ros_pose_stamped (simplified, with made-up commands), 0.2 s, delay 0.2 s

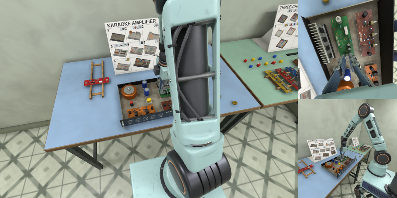R 454 -52 65, 1 1 -100, -100 -8 -1, 14. Base. Camera -8 120 644, 58 -12 -81, -21 -98 0
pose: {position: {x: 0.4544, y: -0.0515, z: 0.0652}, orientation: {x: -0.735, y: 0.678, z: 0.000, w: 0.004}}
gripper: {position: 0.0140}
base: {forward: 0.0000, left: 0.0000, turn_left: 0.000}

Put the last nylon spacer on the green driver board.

pose: {position: {x: 0.4546, y: -0.0517, z: 0.0594}, orientation: {x: -0.735, y: 0.678, z: -0.001, w: 0.004}}
gripper: {position: 0.0000}
base: {forward: 0.0001, left: 0.0000, turn_left: 0.000}
